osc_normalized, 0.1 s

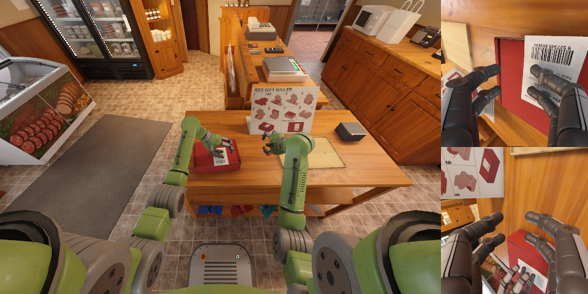R 580 -237 1040, 66 9 -74, -73 -10 -67, 30, tips 18 -23 147, 18 23 147, -18 23 147, -18 -23 147. L 578 -30 972, 5 -62 -79, -10 78 -62, 41, tips 19 29 147, 18 -28 147, -18 -28 147, -18 28 147. Base. Head 0 52. Camera 106 0 1606, 62 0 -78, 0 -100 0

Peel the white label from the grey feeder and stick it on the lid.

[0.000, 0.000, 0.000, 0.000, 0.000, 0.000, 0.53, 0.000, 0.000, 0.000, 0.000, 0.000, 0.000, 0.000, 0.000, 0.000, 0.000, 0.000, 0.000, 0.061, 0.005, -0.001, 0.000, 0.000, 0.000, 0.34, 0.000, 0.000, 0.000, 0.000, 0.000, 0.000, 0.000, 0.000, 0.000, 0.000, 0.000, 0.000, 0.000, 0.000, 0.000, 0.000, 0.000]
